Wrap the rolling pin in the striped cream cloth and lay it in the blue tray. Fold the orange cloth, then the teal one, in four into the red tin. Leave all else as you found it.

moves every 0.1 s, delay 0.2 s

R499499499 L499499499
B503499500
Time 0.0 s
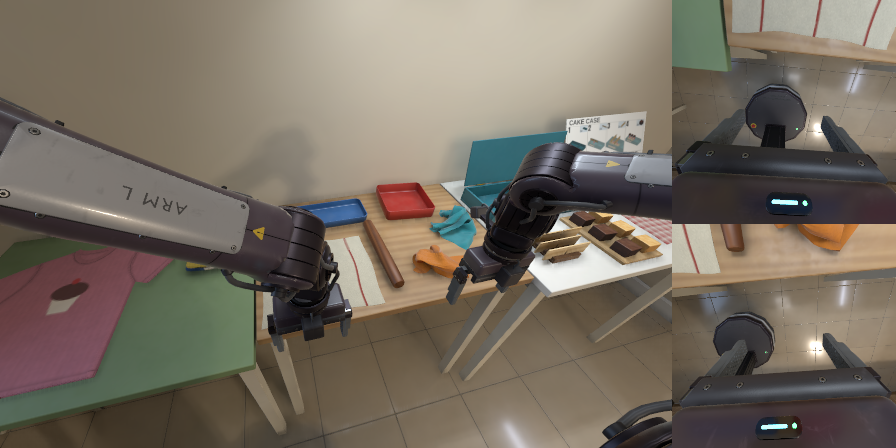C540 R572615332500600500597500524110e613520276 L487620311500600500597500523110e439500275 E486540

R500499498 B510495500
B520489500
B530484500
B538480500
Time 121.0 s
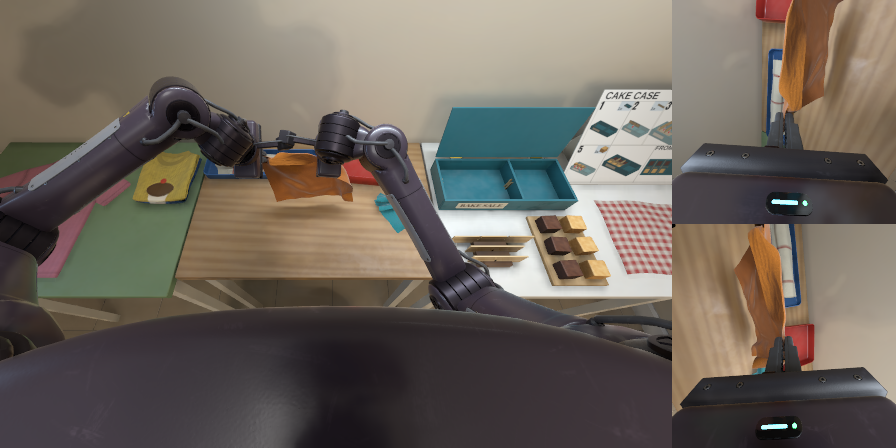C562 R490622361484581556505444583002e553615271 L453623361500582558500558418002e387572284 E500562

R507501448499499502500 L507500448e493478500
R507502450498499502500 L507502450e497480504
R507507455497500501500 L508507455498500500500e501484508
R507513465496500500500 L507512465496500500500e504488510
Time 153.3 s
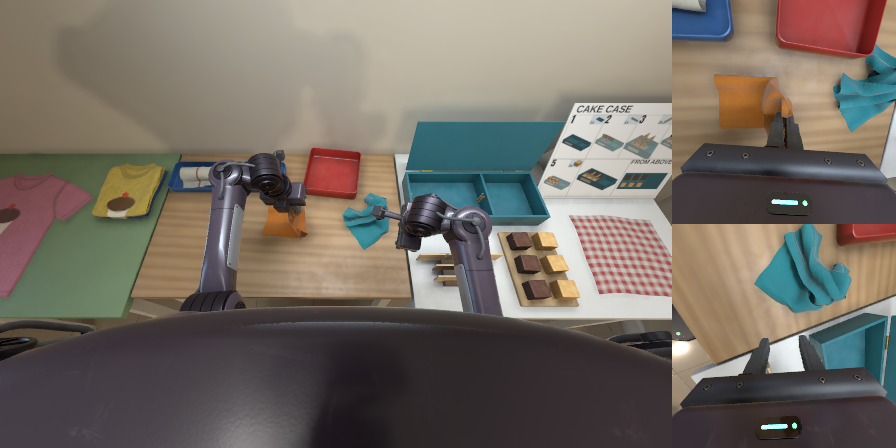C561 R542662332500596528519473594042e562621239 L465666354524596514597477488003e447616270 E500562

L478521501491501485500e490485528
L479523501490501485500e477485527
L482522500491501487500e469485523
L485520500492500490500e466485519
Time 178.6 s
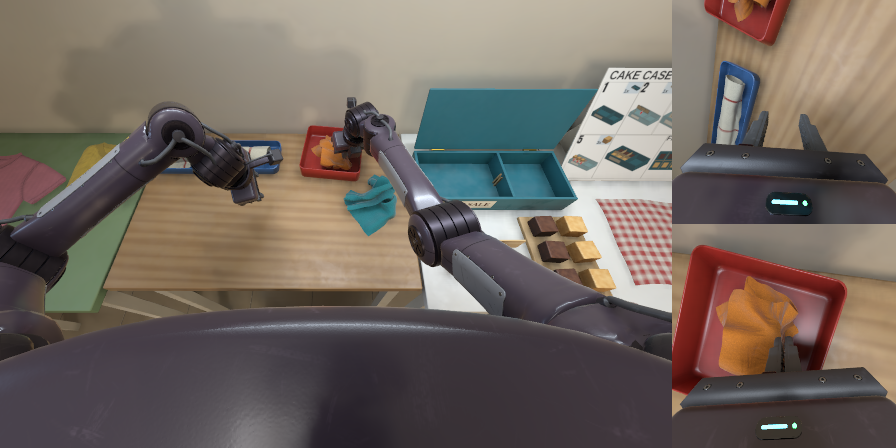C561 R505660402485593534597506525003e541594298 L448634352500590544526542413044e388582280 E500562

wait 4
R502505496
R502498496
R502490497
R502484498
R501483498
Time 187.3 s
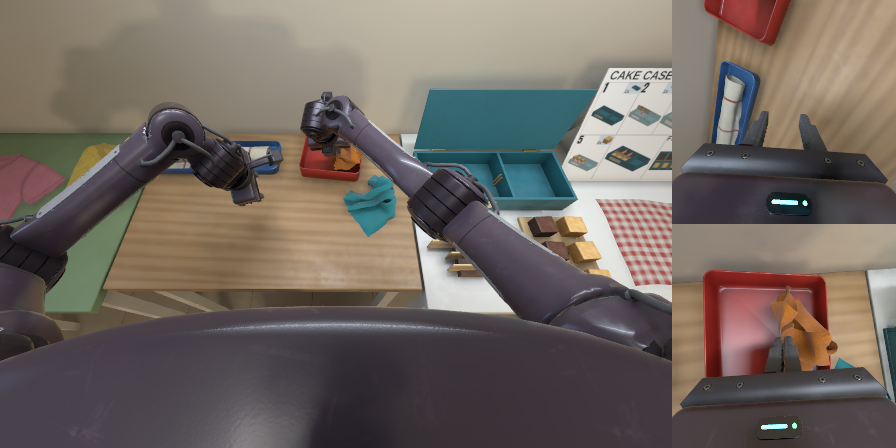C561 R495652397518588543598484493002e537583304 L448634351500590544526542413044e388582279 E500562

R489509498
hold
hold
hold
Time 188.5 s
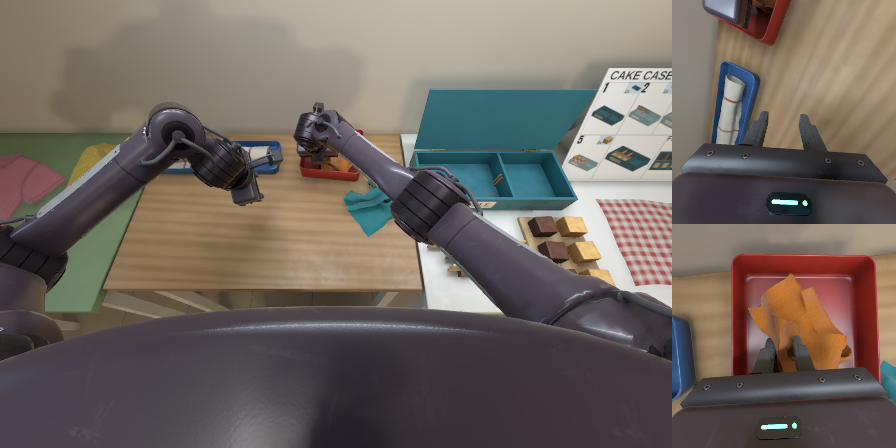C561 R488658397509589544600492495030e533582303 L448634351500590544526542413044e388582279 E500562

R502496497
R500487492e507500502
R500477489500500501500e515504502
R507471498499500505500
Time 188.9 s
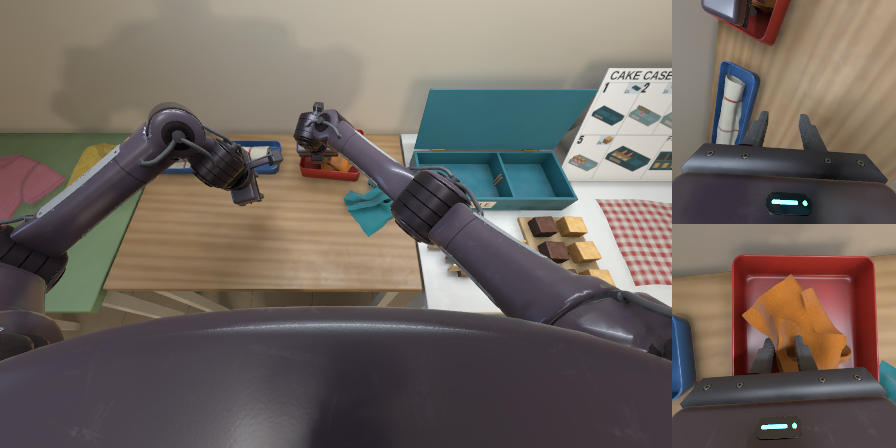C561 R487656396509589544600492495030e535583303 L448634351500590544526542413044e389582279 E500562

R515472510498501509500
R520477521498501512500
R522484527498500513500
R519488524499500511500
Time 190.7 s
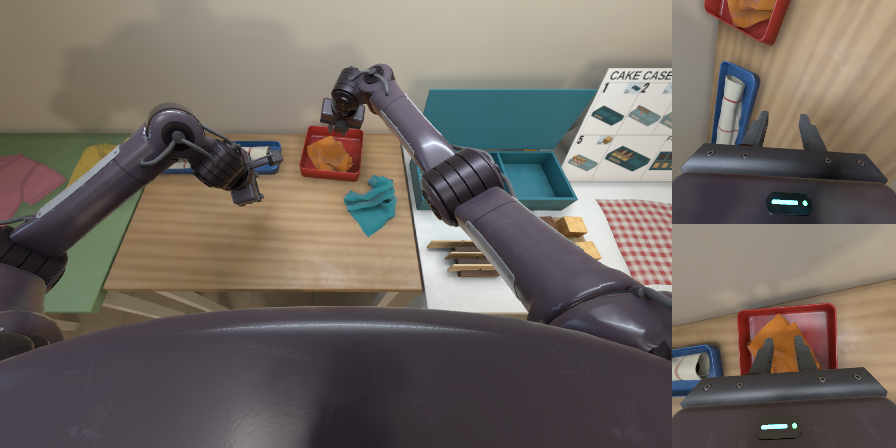C561 R498641409488591540598517493030e544577308 L448634351500590544526542413044e388582279 E500562

R528490467501486492500 L507496509500488495500e505492513
R529488465501485491500 L507496509500488494500e505492512
R529488463501484491500 L506497510500487494500e506491513
R528488465501484491500 L506497510499487494500e507491514
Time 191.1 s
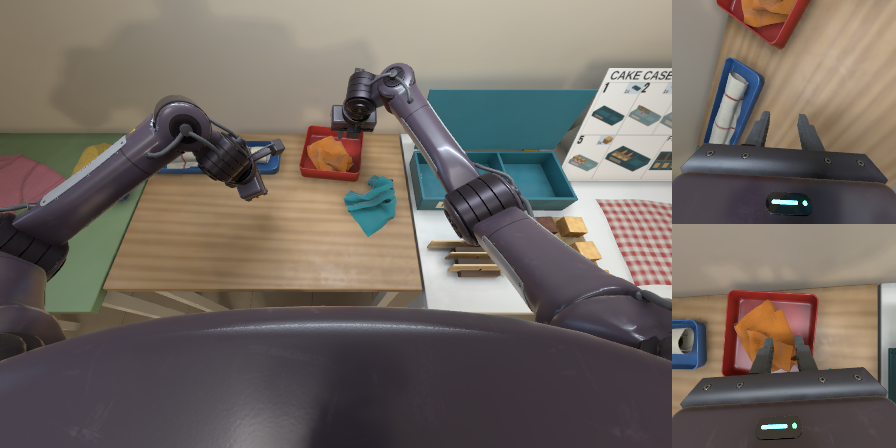C561 R508636396490591540599506512041e558588303 L450633355500590543542539418040e389579284 E500562

R523491472501487493500 L506497509499490495500e507493512
R518494478500490495500 L506498507500492496500e506495510
R515493481500491495500e516496500 L505499506500493497500e506496509
R514493481500490495500e534477508 L507500508500491496500e508496510
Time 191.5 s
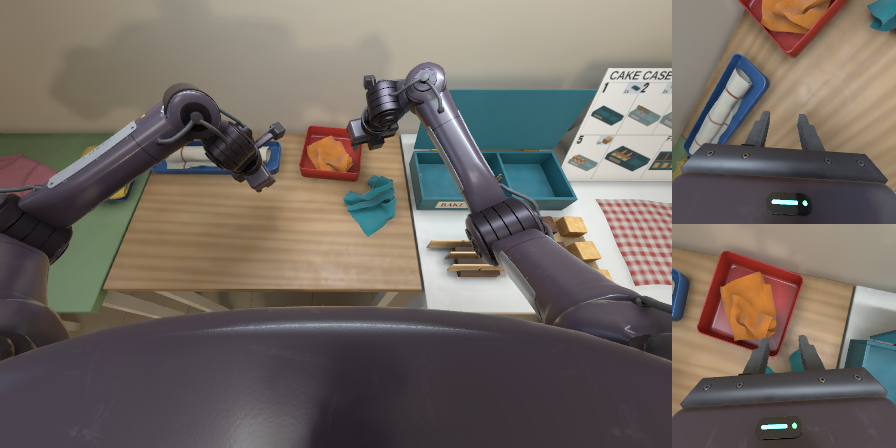C561 R518633384491591540595495532042e567594298 L452632360500591543558534426040e391575289 E500562

R517496476500488494500e546465509 L512502513500488494500e512493515
R520499471498486492500e543467504 L517505517499485494500e517490520
R518501471497485493500e532474500 L520507520499484493500e522493521
R515502473497485494500e525480497 L520508521499483493500
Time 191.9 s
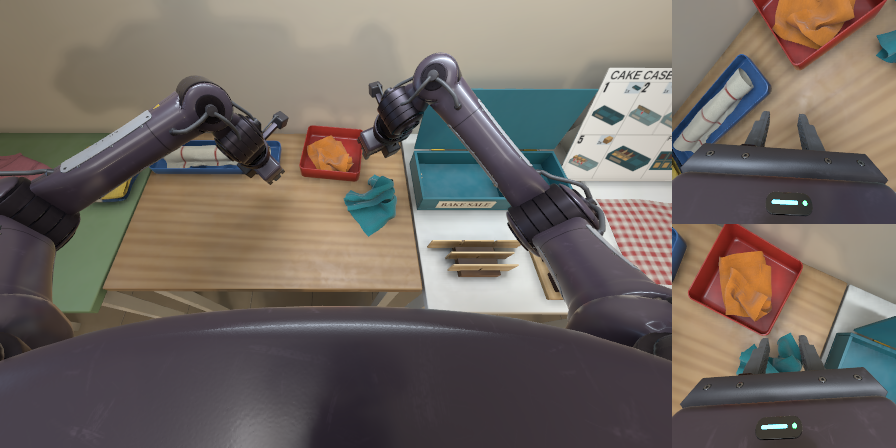C561 R525631374493592539587486548042e584583300 L457634366500591542573528438040e396572295 E500562

R513503474498486493500e521484496 L520508520499483493500
R512503475498486493500e517486496 L521508520500484493500
R513503475497486494500e516487495 L520509520500484493500
R513502476498486494500e514487495 L520509520500483493500
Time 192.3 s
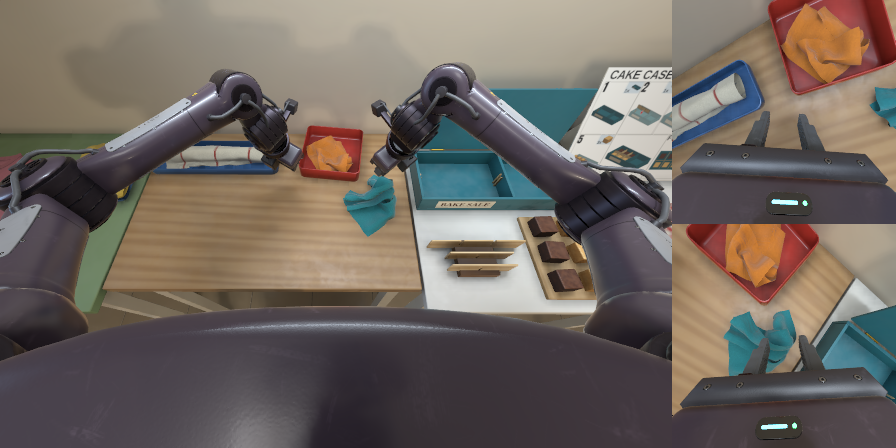C561 R531633363495594535572479566042e594575297 L466638375499592540589519459040e407573302 E500562

R513503476498486493500e514486495 L521509521500483492500
R512503475498486493500e514485495 L521508521499484492500
R512502475498486494500e513486494 L520508521499484493500
R512502476498487494500e510487495 L520508520500484493500
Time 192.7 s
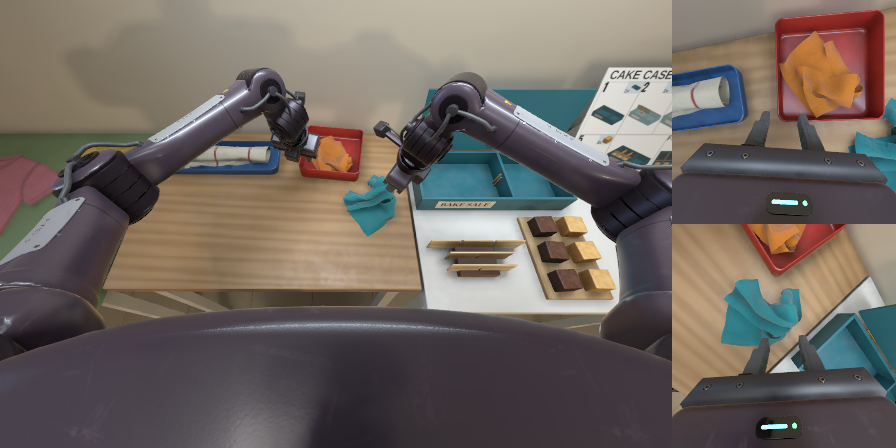C561 R537634353497595531554475581042e602569294 L475642385500592538598507483040e421575307 E500562

R511502479498488494500e509487496 L518507518500486494500
R508502483498490495500e507487498 L514505514500489495500
R504501490 L507502507500494497500
hold
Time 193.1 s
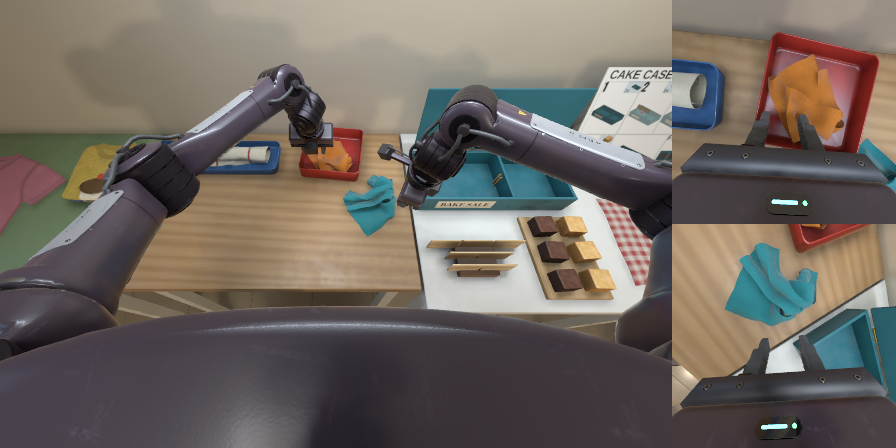C561 R541635344500596528536474590042e606563292 L483646394500593537600498505040e434574310 E500562

R498499499500499500500
hold
hold
hold
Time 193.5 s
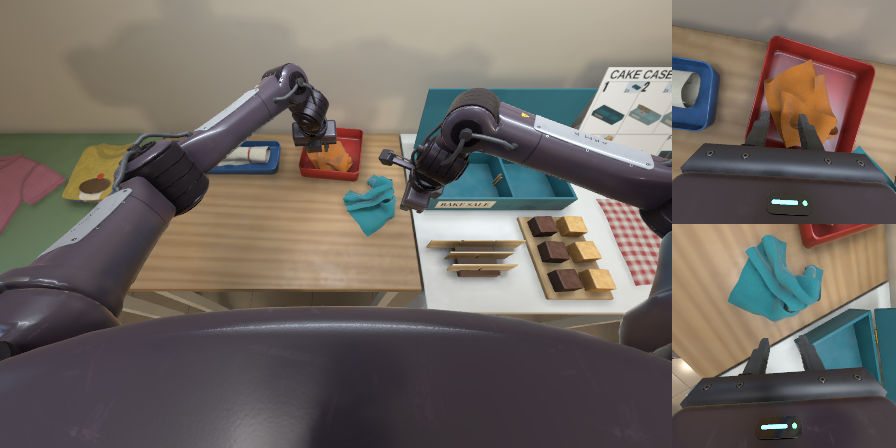C561 R542635343500596528534474590042e607562291 L484646394500593537600498506040e435574310 E500562

hold
R498499499 L498499498
R497499500 L498499497
hold
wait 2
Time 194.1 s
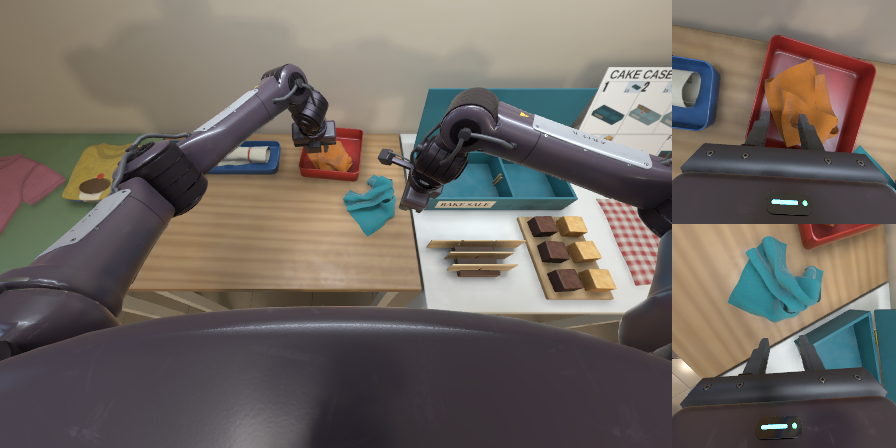C561 R541635343500596528534474590042e607563292 L483646394500593537600498506040e435575310 E500562

R499493499501500500500 L502493507503497501494
R499487499502500500500e500491502 L506487517505494501500
R500482499503500500500e502484502 L510482524507493502500
R500481499504500500500e501482502 L511480526508493503500
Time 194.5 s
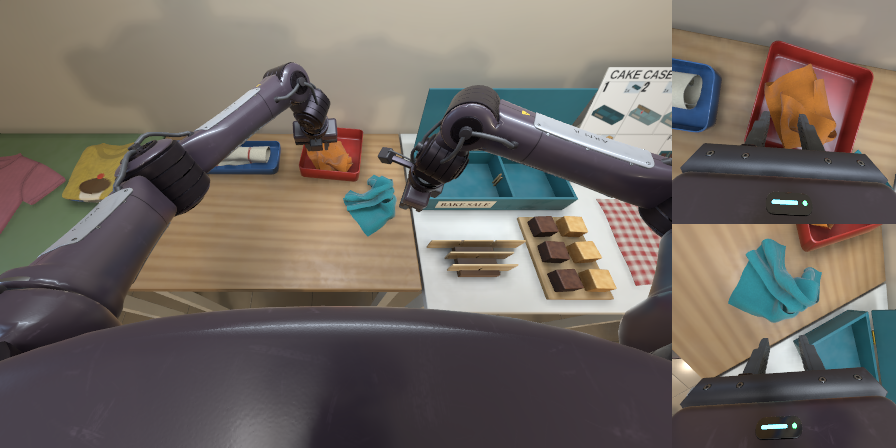C561 R541633343500596529534473590042e607561292 L485644398497591541599498511040e438573311 E500562

R500483499504500500500e500486501 L509482522507493502500
R499487499e501490501 L506486516505495501500
R499493498501500500500e499495501 L502492507503497501500
hold
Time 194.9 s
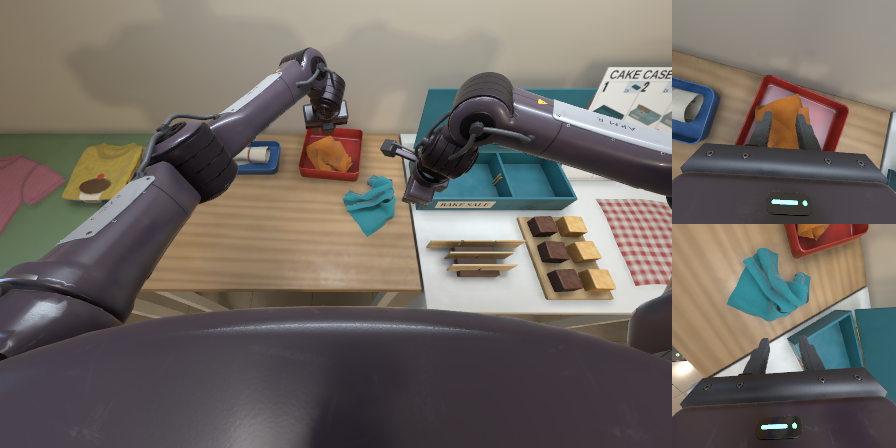C561 R541626344499594534534468588042e608554292 L489637408490587548598500520034e450567312 E500562

hold
L498499498
hold
R499499499
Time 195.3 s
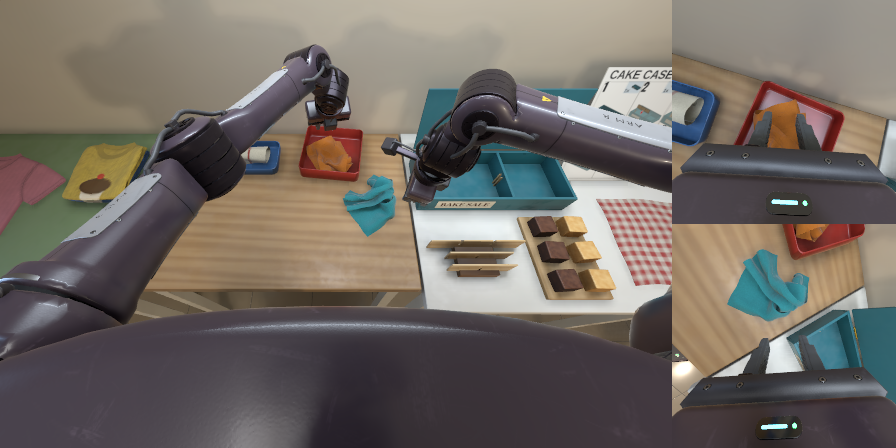C561 R541626343500594534534468588042e608554292 L489636409489586549598500521034e452566312 E500562

hold
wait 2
R498499499
hold
hold
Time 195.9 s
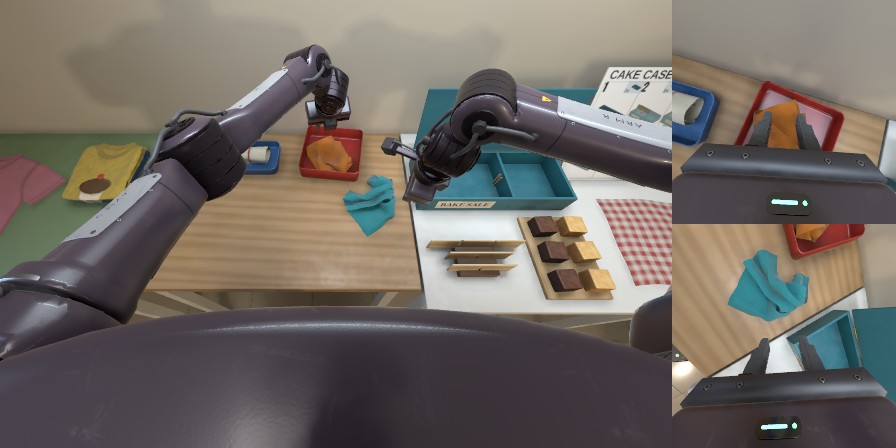C561 R541626343500594534534468588042e608554292 L489636409489586549598500521034e452566312 E500562

hold
R499501499 L499501497e503504499
R499508499e498509502 L499508497e503510499
R499516499e498517502 L498516498e504516499
R499522499e498521501 L498522498e505520499
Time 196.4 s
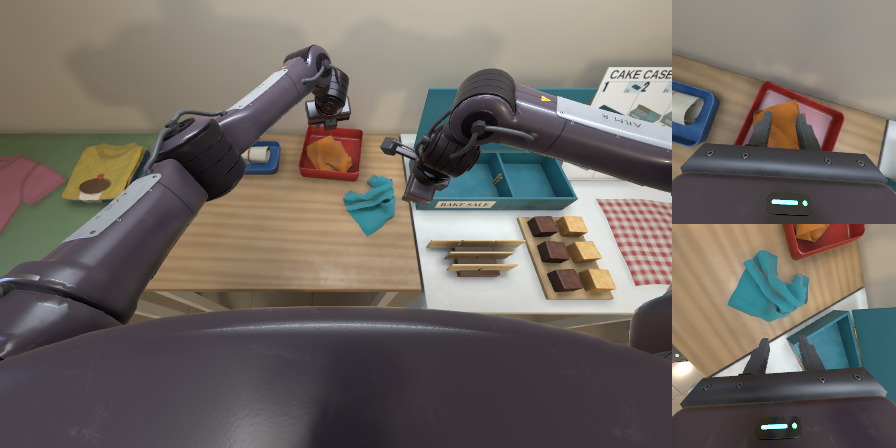C561 R541626344500594534534468588042e608555292 L489636409489586549598500521034e451568312 E500562

R499523499e499522501 L499523498e505520499
R499521498e499521501 L499520498e505519500
R499517498e499520502 L499516497e503518500
R499510499e499516502 L499510497e502515501
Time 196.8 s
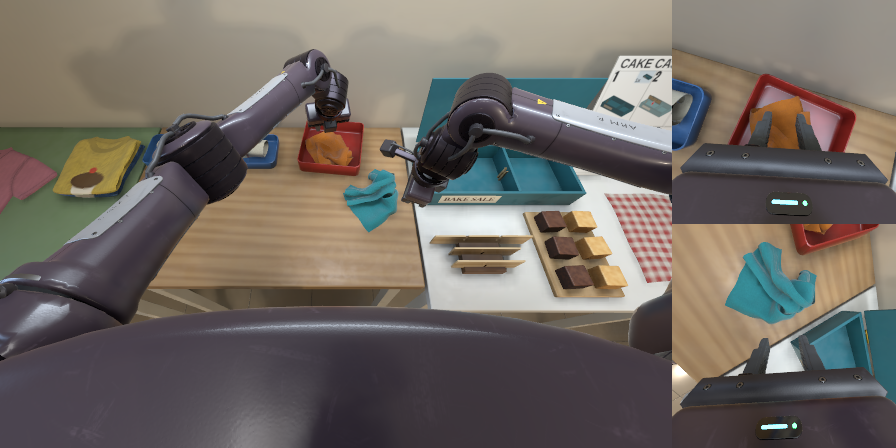C561 R541627343500594534534468588042e608556292 L489638409489587549598500521034e452569312 E500562

hold
hold
hold
hold
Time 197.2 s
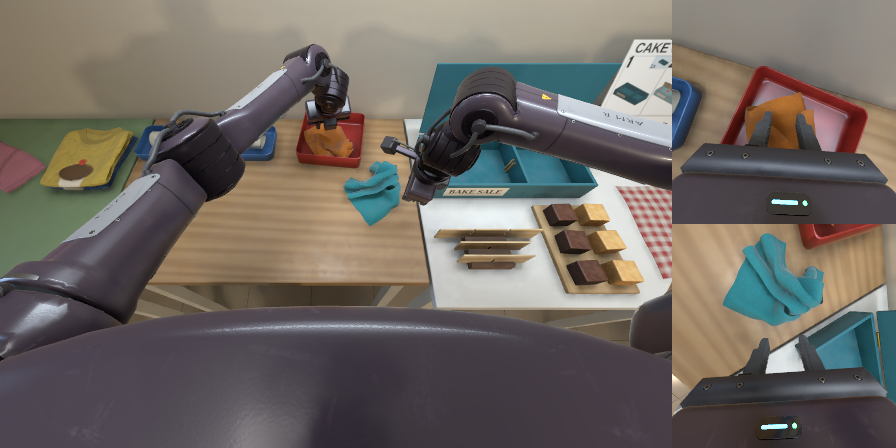C562 R541625343500594534534468588042e608553292 L489636409489586549598500521034e451566312 E500562

hold
R499500499 L498505504499500499500
L497511510498501499500e532493495
L498511511498501499500e534493493
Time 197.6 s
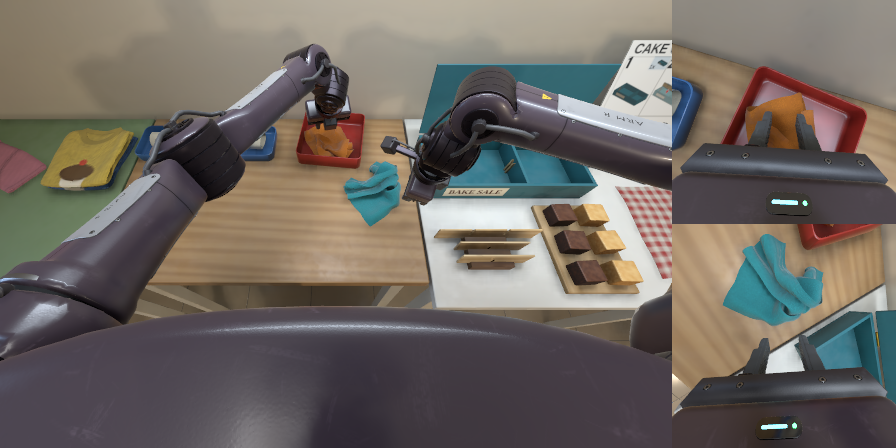C561 R541625344500594534534468588042e608553292 L489636410489587549598500521034e454566312 E500562

L498517504
L498521498499500500500
L496515496
L496506495
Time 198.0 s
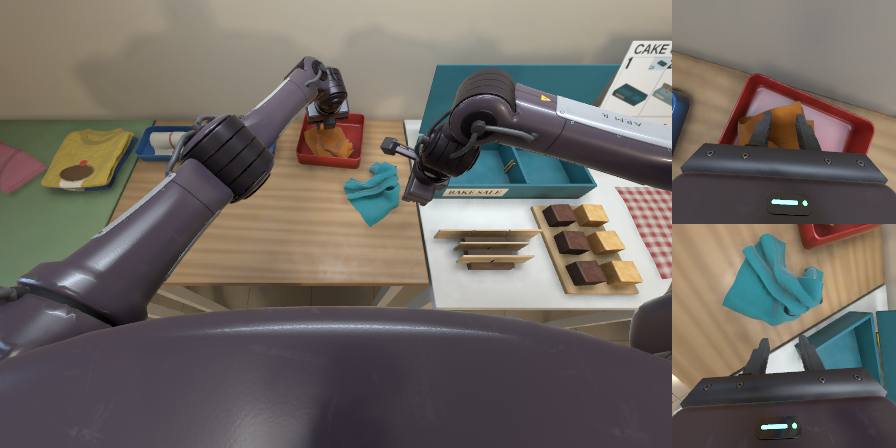C561 R541626343500594534534468588042e608553292 L489644414491588546598500520034e463567309 E500562

L495506494499500501500
hold
hold
L495506493499500501466e496508499
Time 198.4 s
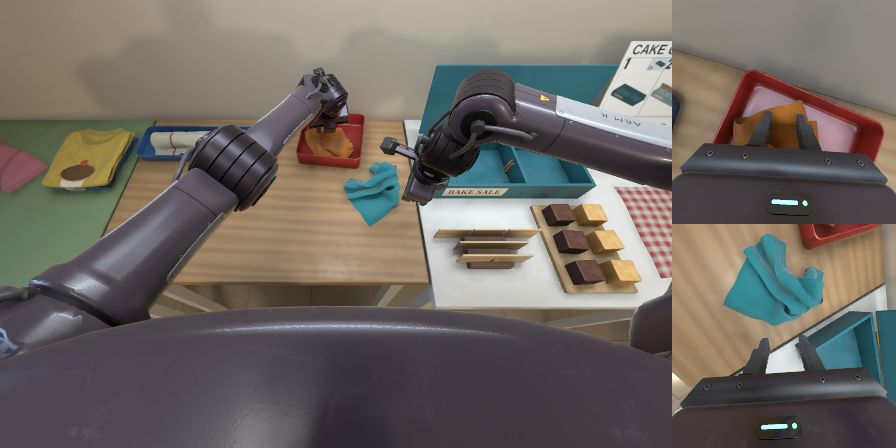C561 R541625344500594534534468588042e608554293 L489645416491588547598499520034e463568310 E500562

L496506493e493511498
Le496508498
hold
hold
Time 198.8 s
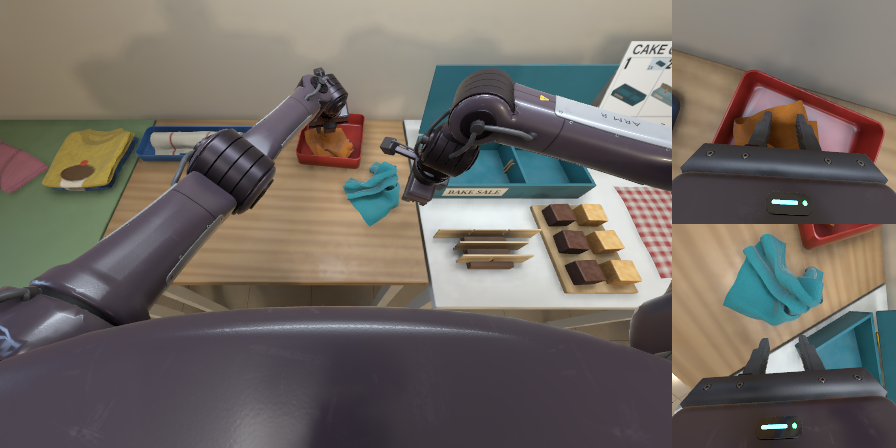C561 R541626344500594534534468588042e608554293 L489645415491588547598499520034e461570309 E500562

hold
hold
hold
hold
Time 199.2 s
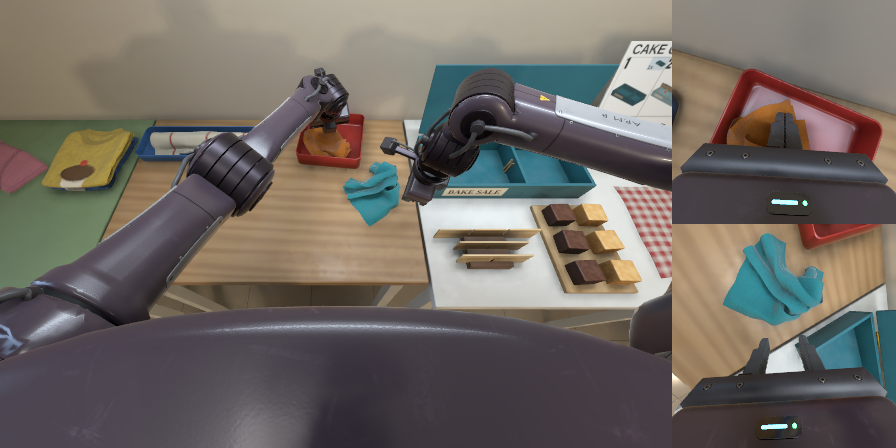C561 R541626344499594534534468588042e608554293 L489645415491588547598499520000e461570309 E500562

L494506494
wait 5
L494504494
L494498495e492509499
L495491495e489509500
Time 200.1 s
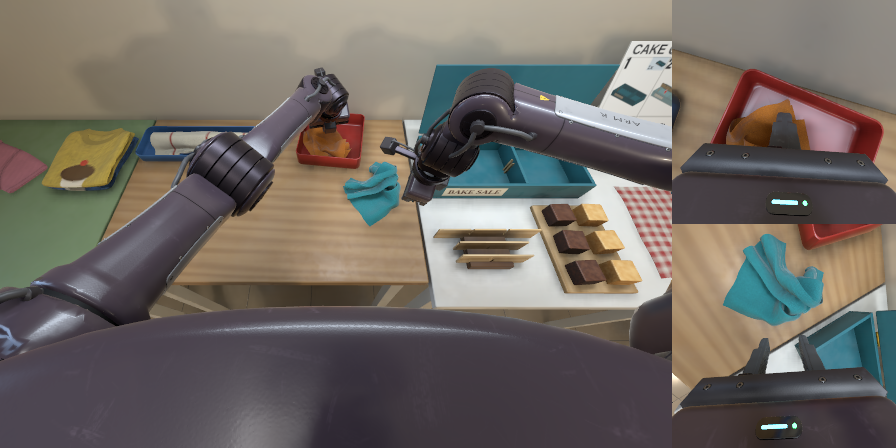C561 R541625344500594534534468588042e608554293 L489645415491588547598499520000e461571309 E500562

L497484496
L498482497
L499489496
hold
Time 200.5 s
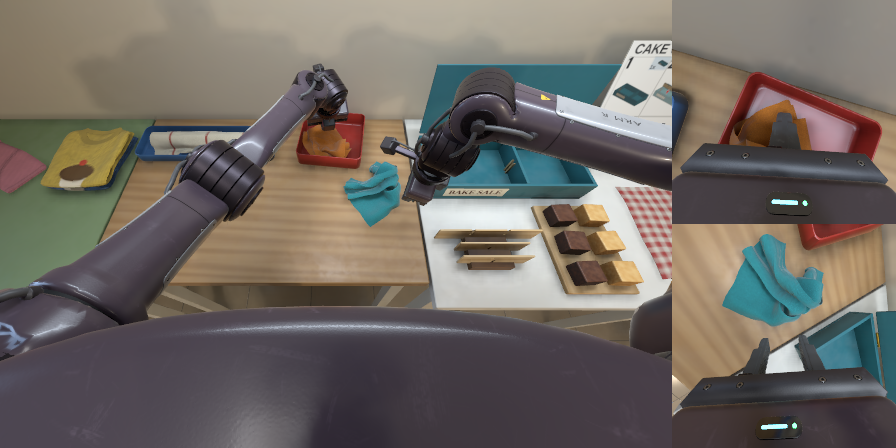C562 R541625343500594534534468588042e608553292 L489641414491588546598500520000e456574309 E500562

hold
hold
hold
hold
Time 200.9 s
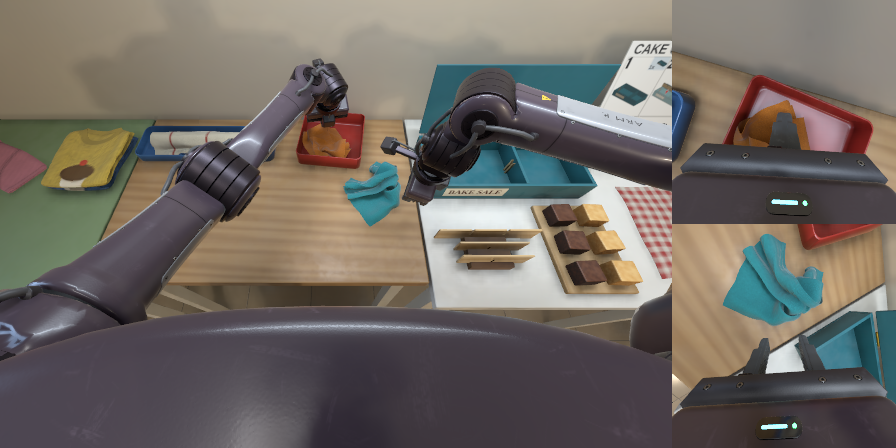C561 R541625344500594534534468588042e608553292 L488639414490588546598500520000e456574309 E500562

L498498496
L498498496
hold
L498498497
hold
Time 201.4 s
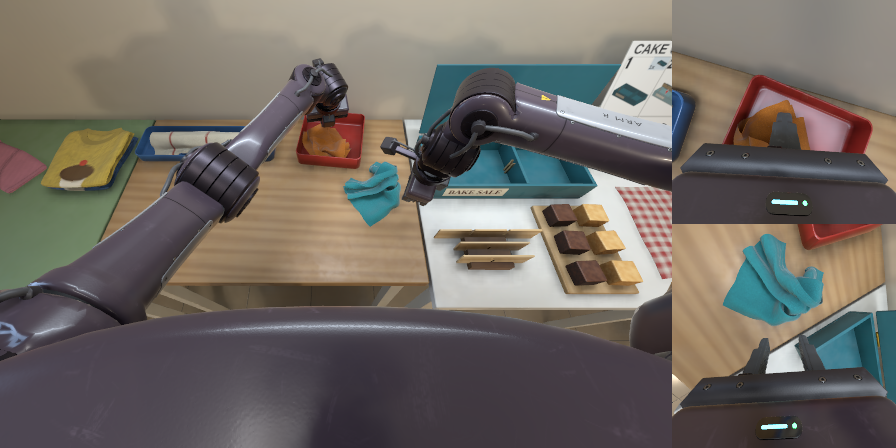C561 R541625344500594534534468588042e608553292 L488639414491588546598500520000e455575309 E500562

hold
L498499497500500500540
hold
hold
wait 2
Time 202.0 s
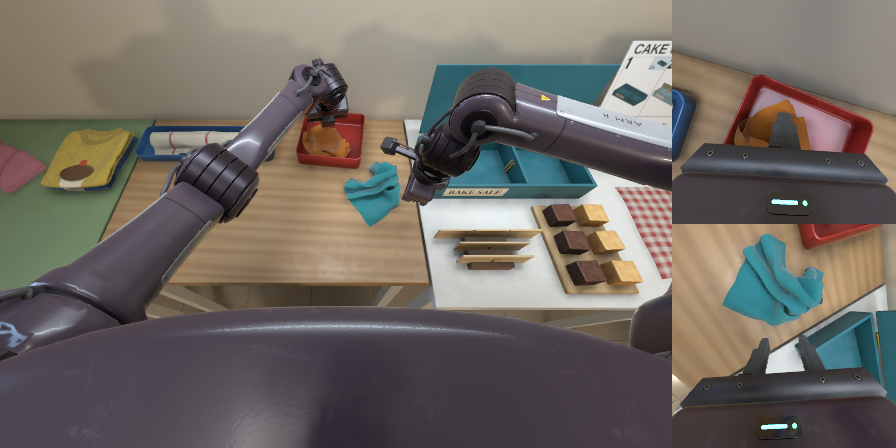C561 R541625344500594534534468588042e608553292 L488639414490588546598500520006e455575309 E500562

hold
hold
hold
hold
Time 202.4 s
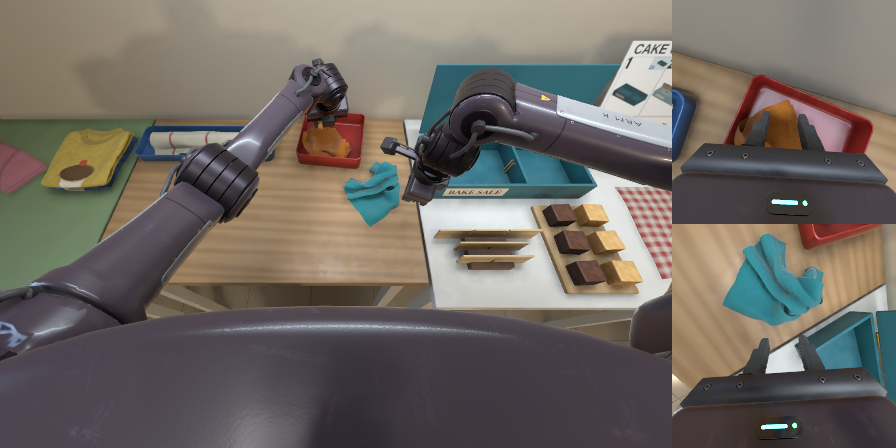C561 R541625344500594534534468588042e608553292 L488639414490588546598500520040e455575309 E500562

hold
L495501497500497499500
L488507495501492498500
L486512495501491498500
L491516496500495499500
L497512497
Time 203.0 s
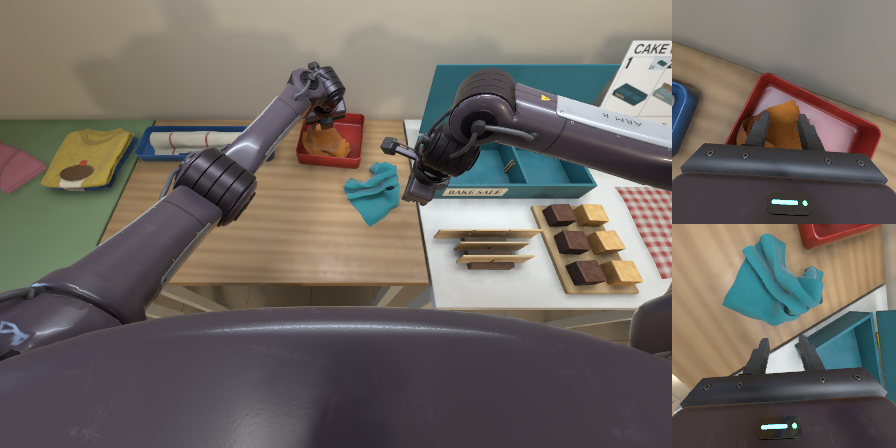C561 R541625344500594534534468588042e608553292 L485642413488588545596498529040e453578308 E500562

L499505497500499500500
L498503496
L498503496500500500500
hold
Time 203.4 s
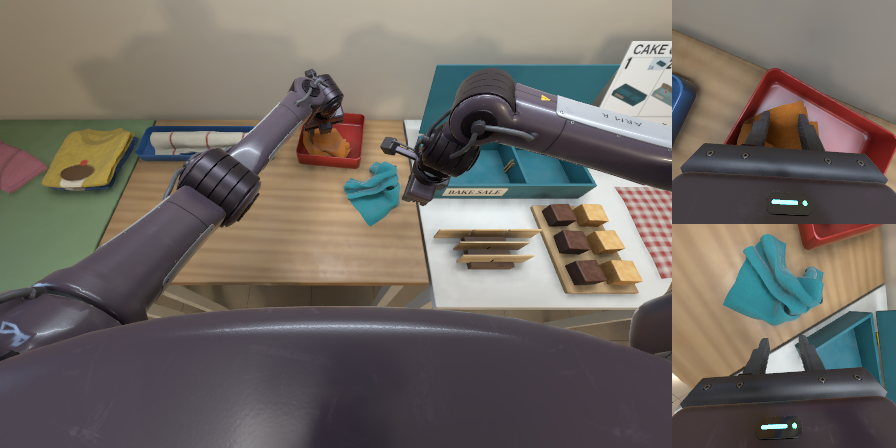C561 R541625344500594534534468588042e608553293 L484645414487588545595498531040e455577308 E500562

hold
hold
L498504496499500500490
L498504495499500500490
L498504495499501501490
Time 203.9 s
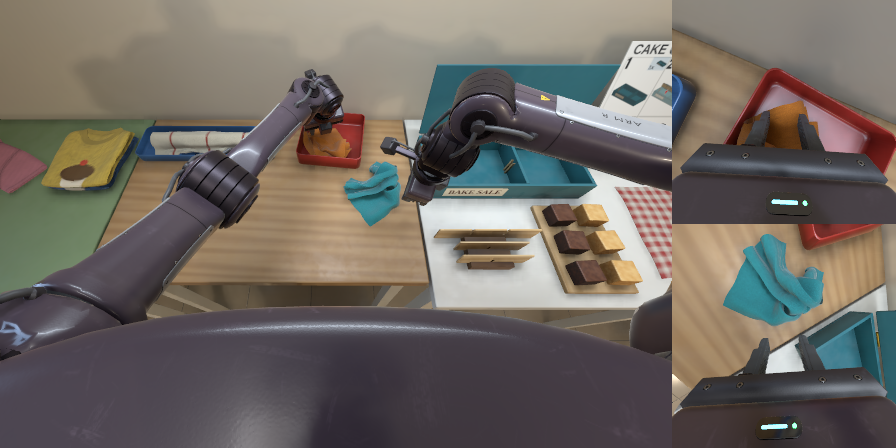C561 R541625344500594534534468588042e608553292 L484645414488588546595497531040e455577308 E500562

L498504496
L498504496499500500490
hold
L496504495499500501497
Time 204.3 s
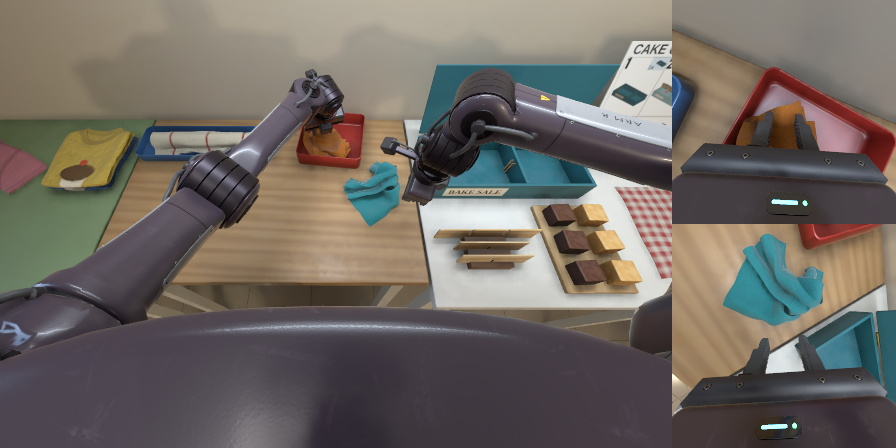C561 R541625344500594534534468588042e608553292 L485645414488588546595497530025e455577308 E500562

hold
hold
L496504496499500500490
L496503496499500500490
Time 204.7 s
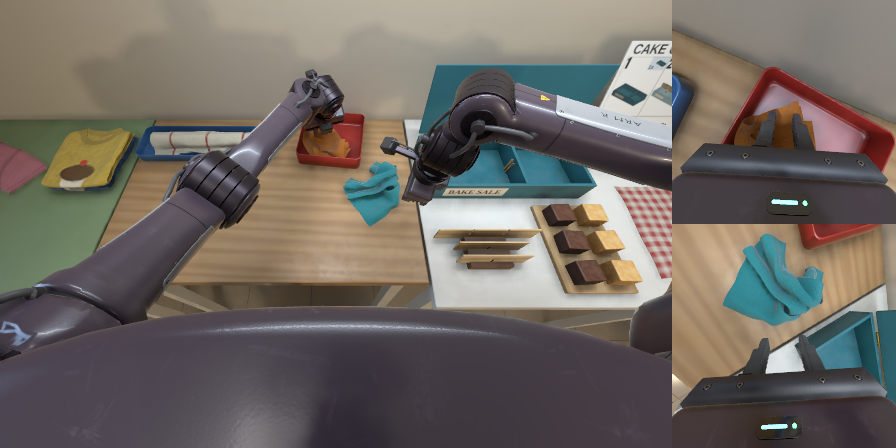C561 R541625344500594534534468588042e608553292 L485645413488588546595497530023e455578308 E500562

L495504496499500501493
L496504496499500501493
L496504496499500501495
hold
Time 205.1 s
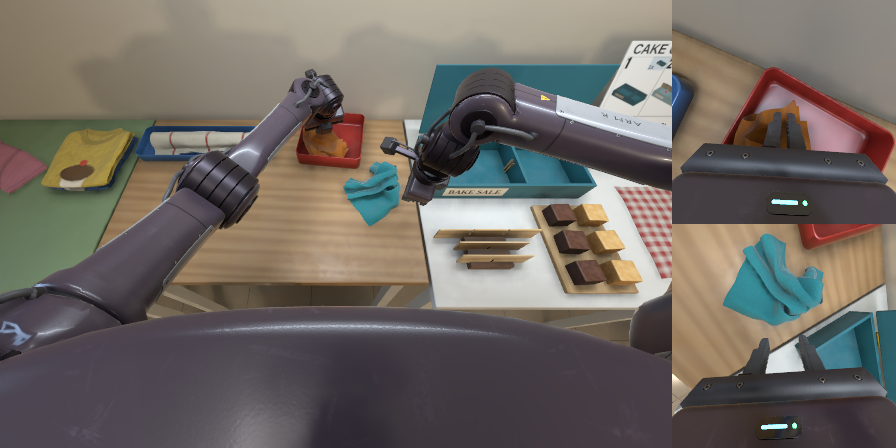C561 R541625344500594534534468588042e608553293 L485645414488588546595497530003e455577308 E500562

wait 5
L496502496
L496495496
L497487496
L498482496
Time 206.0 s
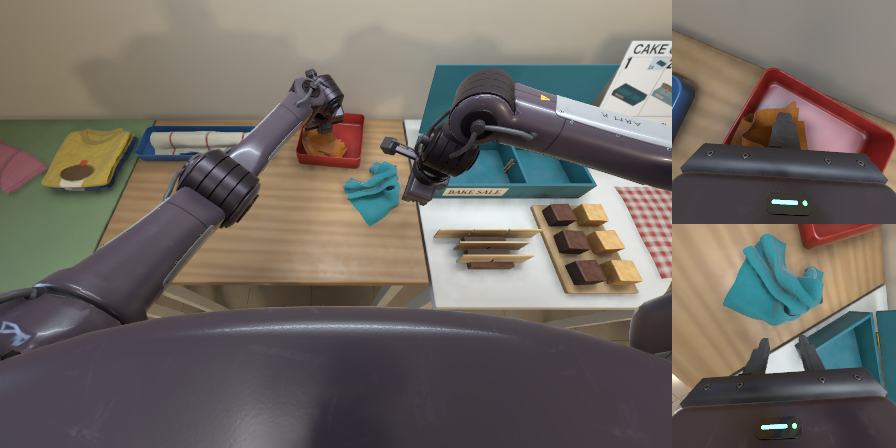C561 R541625344500594534534468588042e608553292 L484644413487588546595498531000e454578308 E500562

L499483496
L499489497
hold
hold
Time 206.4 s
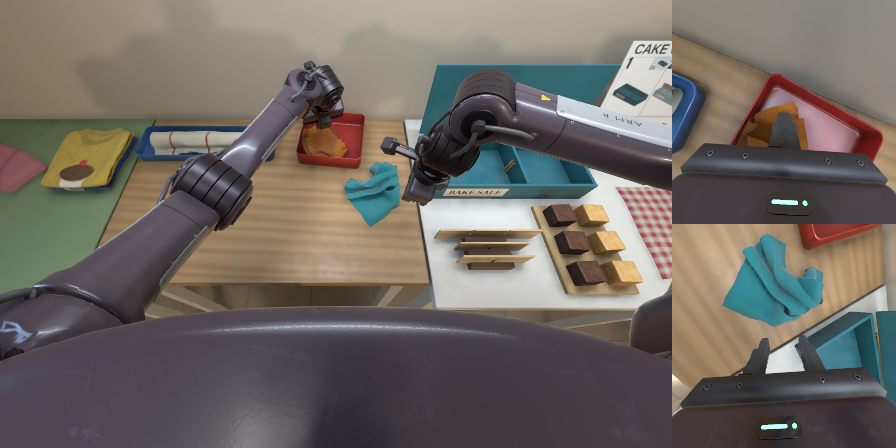C561 R541625344500594534534468588042e608553292 L484638413487588545595498531000e451579308 E500562

hold
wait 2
L499499497500500500540
L499499498500500500540
L499499498500500499540
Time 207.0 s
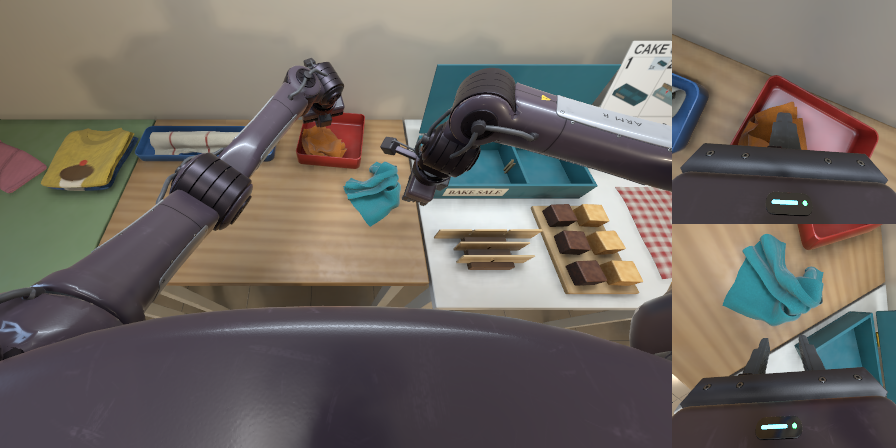C561 R541625344500594534534468588042e608553292 L484638413487588545595498531000e451579308 E500562

L498499498500500499540
L498499497500500500540
L499499498500500500531
L499499498
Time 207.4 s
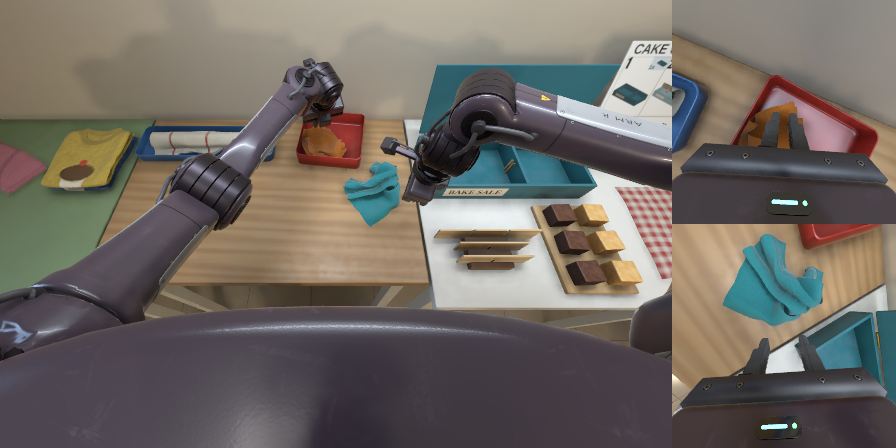C561 R541625344500594534534468588042e608553292 L484638413488588545595498530027e451579307 E500562

hold
L503501496500500501500
L511504493499500502500
L517507492498499503500
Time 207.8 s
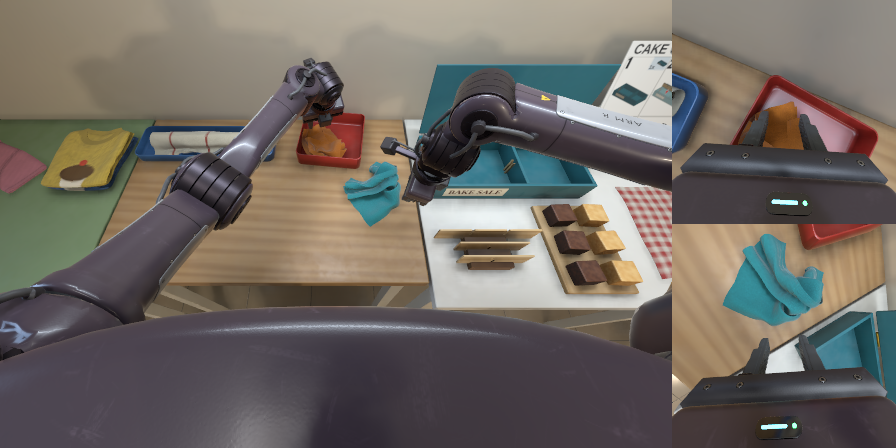C561 R541625344500594534534468588042e608553292 L485638412487588545595498531044e452578308 E500562

L516509493498499503500
L510510494499500502500
L504512494e522491497
L499510494500500500500e514503494
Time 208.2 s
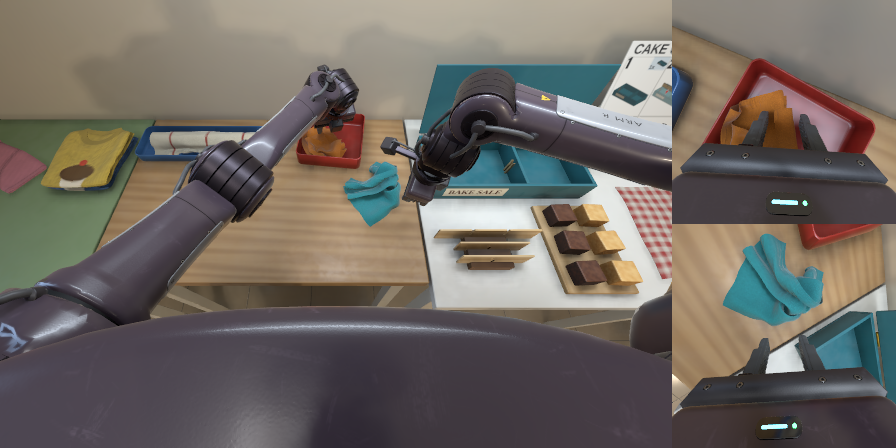C561 R541625344499594534534468588042e608553292 L492643411483589542595503531044e463571308 E500562

hold
hold
hold
hold
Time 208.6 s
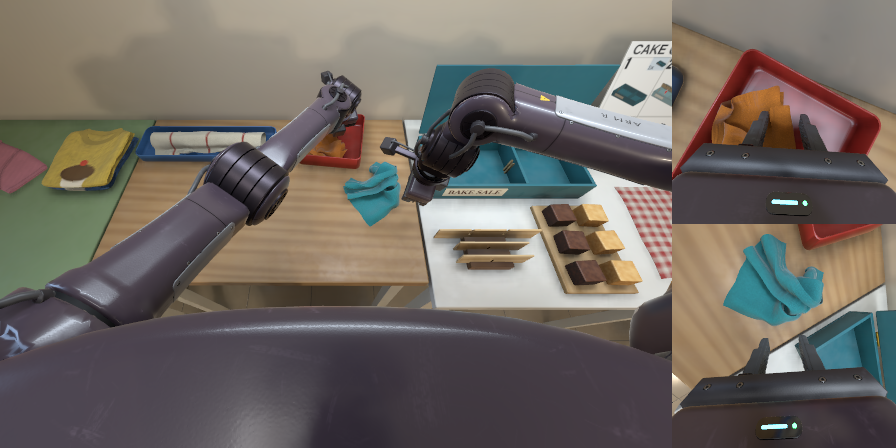C561 R541626344500594534534468588042e608554293 L492645411483589543595503531044e467572307 E500562

L497503495499500500460
L497503495499500500460
L497503495500499499460
hold
L497503495499500499464
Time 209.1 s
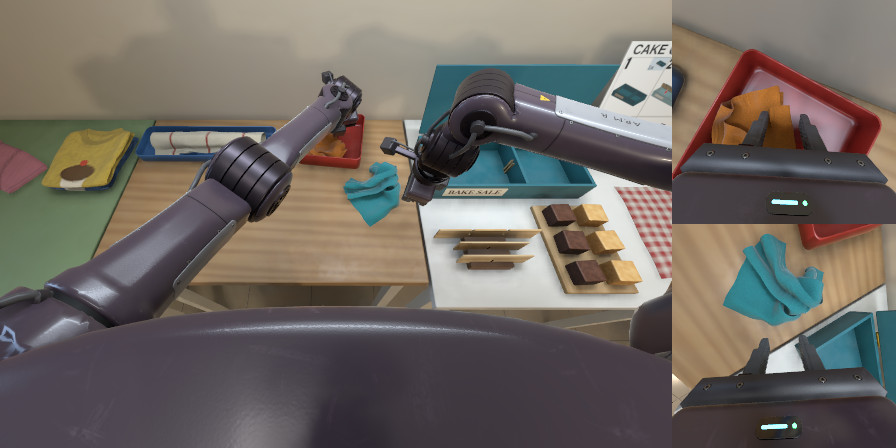C561 R541626344500594534534468588042e608554293 L492645411482589542595504531043e468570307 E500562

hold
hold
hold
hold
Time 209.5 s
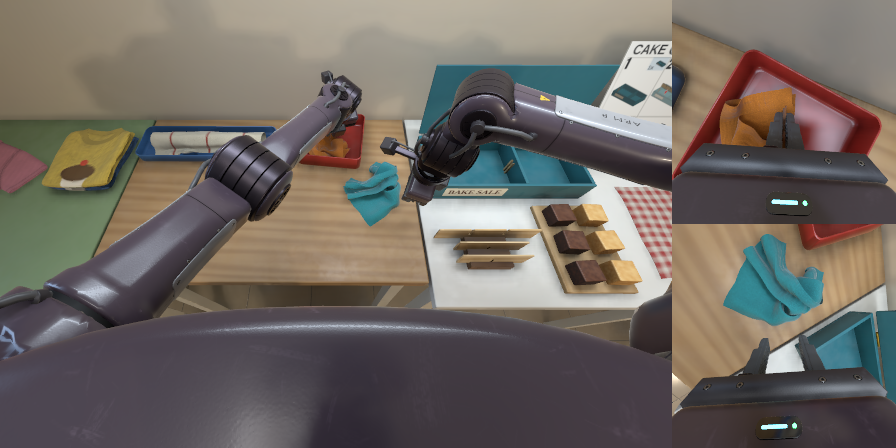C561 R541626344500594534534468588042e608554293 L492645411483589542595504531004e468570307 E500562

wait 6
L497502495e497506499
L497495496e489517497
L497486496e485521497
L497479497
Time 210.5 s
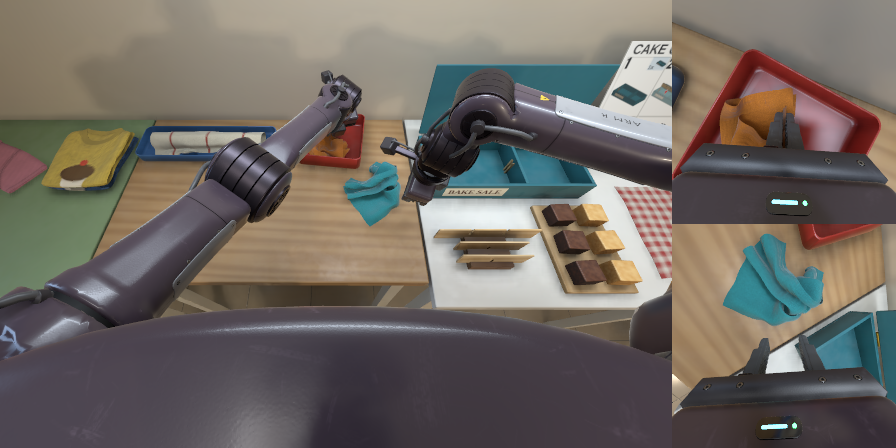C561 R541625344500594534534468588042e608553292 L492644410483589542595504531003e466573306 E500562

L497480497
L498488496
hold
hold
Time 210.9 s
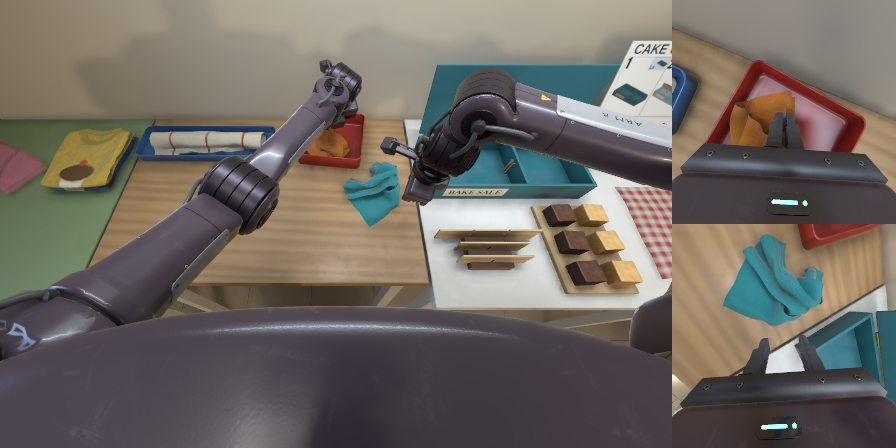C561 R541625344500594534534468588042e608553292 L492638410483589542595504531003e462578305 E500562

hold
hold
hold
R499497499 L498497497
R499493499e499496501 L498493498e502490501
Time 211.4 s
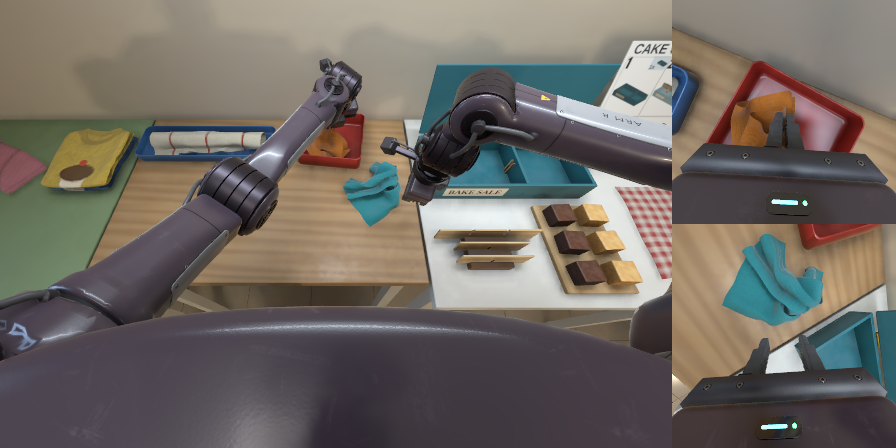C561 R541625344500594534534468588042e608553292 L492638410483589542595504531003e462578305 E500562

R499487499e499489501 L498487498e503481502
R499482498e499483501 L499480497e502477501
R499477498e499481501 L499475497e501477501
R499476499e498481502 L498476497e501478501
